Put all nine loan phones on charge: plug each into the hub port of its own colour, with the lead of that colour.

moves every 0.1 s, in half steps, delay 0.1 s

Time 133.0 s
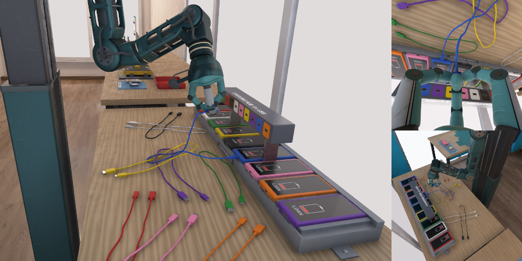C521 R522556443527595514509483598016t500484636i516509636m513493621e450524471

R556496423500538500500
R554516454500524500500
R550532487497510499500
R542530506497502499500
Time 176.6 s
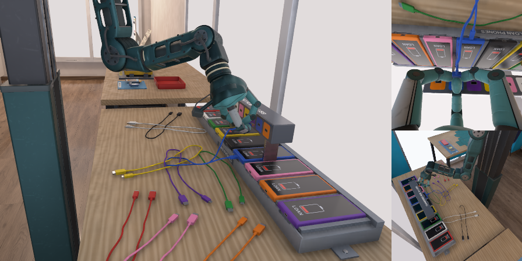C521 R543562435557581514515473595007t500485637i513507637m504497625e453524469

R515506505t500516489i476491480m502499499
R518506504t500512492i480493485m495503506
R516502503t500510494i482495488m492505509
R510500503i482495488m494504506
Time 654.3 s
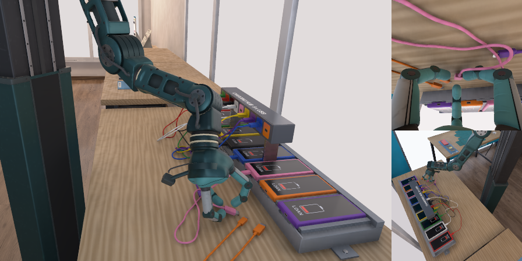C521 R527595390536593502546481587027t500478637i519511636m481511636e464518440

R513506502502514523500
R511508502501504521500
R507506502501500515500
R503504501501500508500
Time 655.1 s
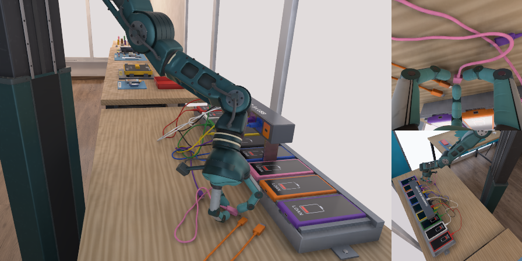C521 R529597390518598500556489582027t500478637i519511636m481511636e479506434

R504498499498508494500
R504498499495510493500
R504500499496510495500
R504498499497506497500
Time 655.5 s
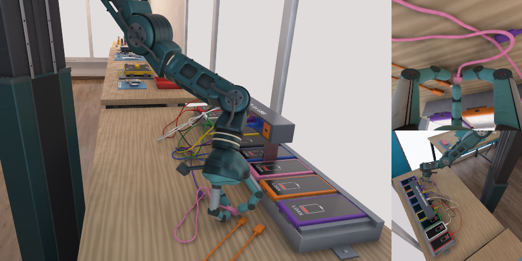C521 R529597390522598497560489579027t500478637i519511636m481511636e478508435

hold
hold
Rt500504500i498499500m502499500
Rt500506500i496498500m504498500
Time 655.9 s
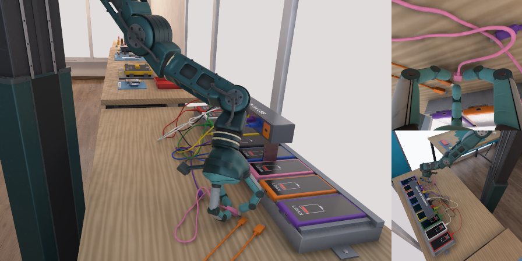C521 R530597389523597496561489578027t500479637i519511636m481511636e477508435

hold
Rt500504500i496498500m504498500
Rt500499500i499500500m504498500
Rm504498500
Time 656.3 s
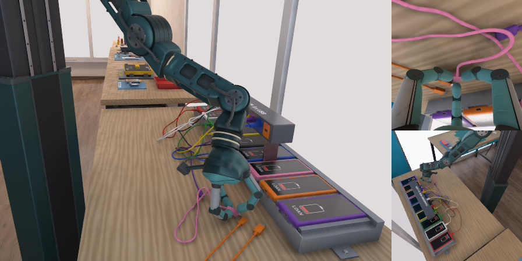C521 R530597389523597496561489578018t500483637i516509637m486508636e477508435

Rm504498500
Rm504498500
Rm504498500
Rm504498500
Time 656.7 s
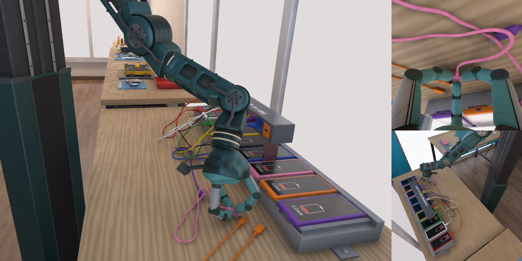C521 R530597389523597496561489578016t500482637i516509637m490506636e477508435

Rt500503498i496498498m502499498
Rt500505497i494496496m504498496
Rt500506497i493496496m504498496
Ri493496496m504498497
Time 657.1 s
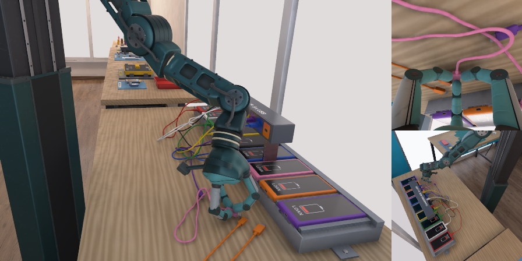C521 R530597389523597496561489578012t500483636i515509636m494504633e477508435

R501502502
Rt500506497i492495495m502499499
Rt500506496
Rt500507496
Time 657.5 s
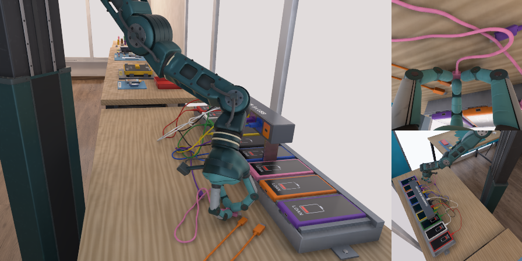C521 R530597390523597496561489578009t500483637i515509637m496502632e478508435

Ri491495494m501499499
hold
Rt500507495
Ri490494493m501499499
Rt500506496i492496495
Rt500502499i497498499
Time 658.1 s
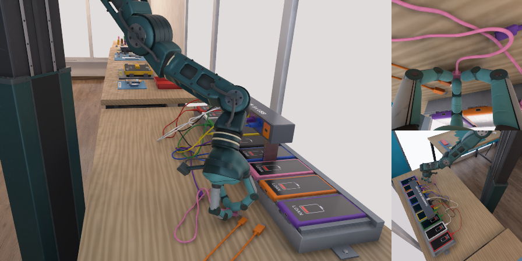C521 R530597390523597496561489578008t500483637i515509637m498501631e478508435

Rt500499500i501500500m499501500
Rt500498500i501501500m498501501
Rt500497500i502501500m497502501
Rt500497500i503502500m497502501
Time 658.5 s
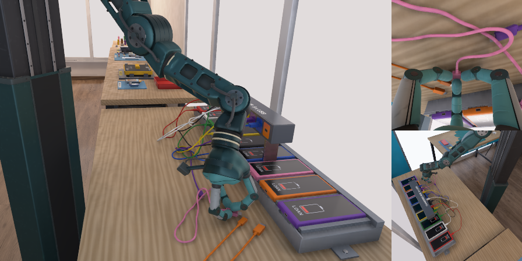C521 R530597390523597496561489578011t500481637i516509637m497502631e478508435

Rt500496500i504502500m496502500
Rt500499500i502501500m495503501
Ri499500500m493504502
Rm491505504
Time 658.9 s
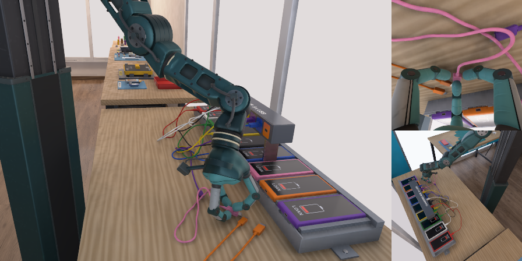C521 R530597390523597496561489578019t500479637i519511637m491505632e478508435

R500500500501500497500m492504504
R500498500499500492500t500501500
R497498499499500484500m497502502
R497498499497500480500
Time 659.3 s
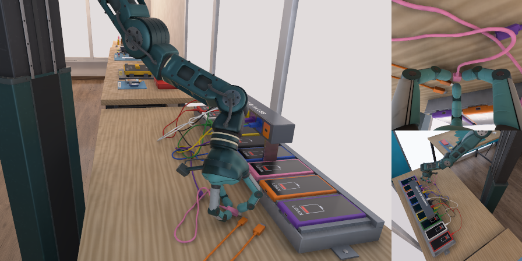C521 R530597390528596496560486578023t500480637i517510637m484509636e473512437

R498498501497500480500
R498498501498500488500
hold
hold
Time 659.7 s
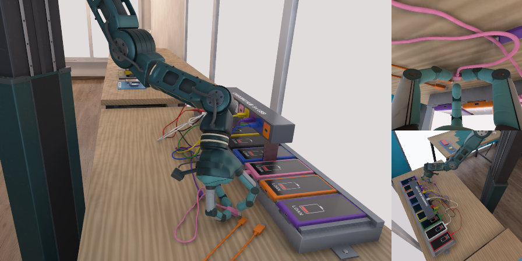C521 R530597390537593494559481579023t500480637i517510637m483510636e467516440

hold
hold
hold
R502500499502502499500t500506500i495497500m504498500
R504500499502504499500
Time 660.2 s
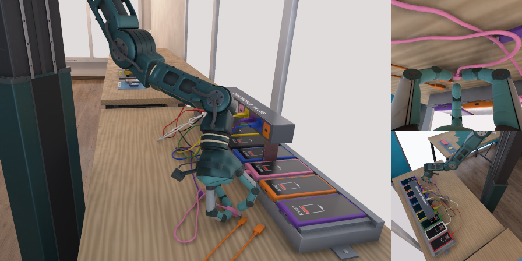C521 R530597390537593494559481579023t500480637i517510637m483510636e467516439

Rm504497500
Rt500499499i500500499m504497500
Rm504497500
Rm504497500
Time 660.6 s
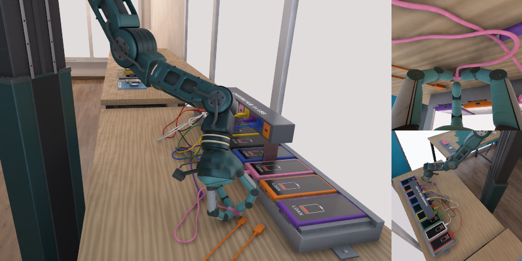C521 R531597389537593494560481577016t500483637i515509638m488507637e468516439

Rm505497500
Rm505497500
Rm505497500
Rt500503499i496498498m502499498
